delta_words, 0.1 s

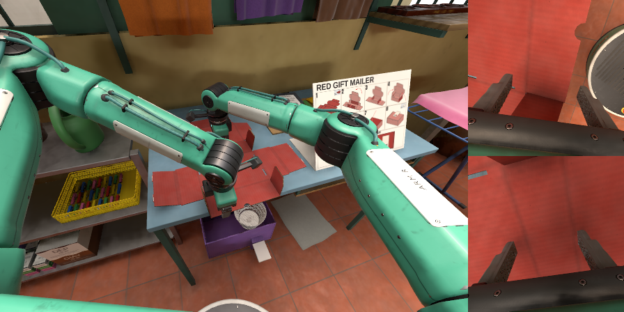R -55 479 540, 0 100 -1, -29 1 96, 85. L -38 468 304, -7 97 23, 29 24 -93, 90. Base. Head 4 44. Camera 515, 0 70 72, 100 0 0

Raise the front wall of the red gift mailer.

R right 0 tipaway 0 L down 1 tipaway 0 B500500500
